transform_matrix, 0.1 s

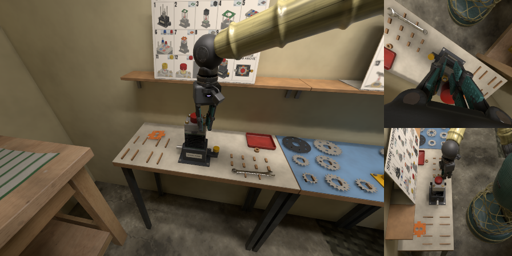R 584 -34 221, 1 0 -100, -14 99 0, 19. Camera 138 1 509, 82 2 -57, 2 -100 0
matrix: -0.991 -0.135 0.007 0.584 -0.135 0.991 0.005 -0.034 -0.007 0.004 -1.000 0.221; gripper: 0.019

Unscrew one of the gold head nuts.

matrix: -0.981 0.195 0.009 0.584 0.195 0.981 0.008 -0.027 -0.008 0.010 -1.000 0.221
